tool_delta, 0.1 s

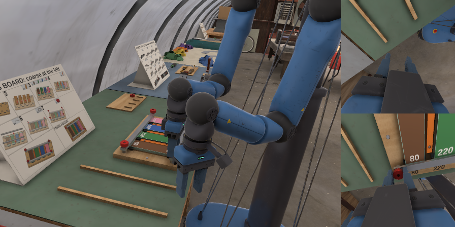R 50 466 790, 0 100 0, 28 0 96, 28. L 88 436 557, -1 100 -1, 87 2 49, 42. Base. Camera 530, 3 38 92, 100 -9 0

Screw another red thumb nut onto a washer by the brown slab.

R499500499499500554492 L500500500 B500500500
